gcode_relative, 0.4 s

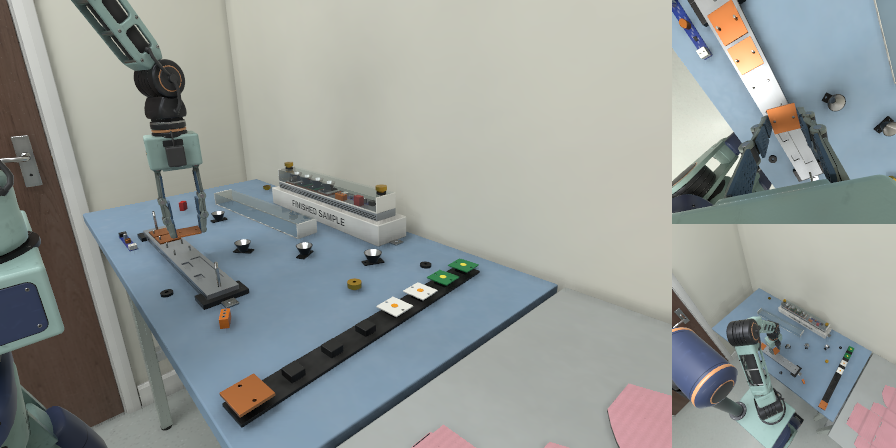R 351 228 82, 1 0 -100, 97 -22 1, 45. Base. Camera 97 -579 355, 59 73 -34, 77 -64 -4

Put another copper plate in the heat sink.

G91 G1 X-11.1 Y57.1 Z-17.0 A-0.3 B0.2 C9.5 S34.2
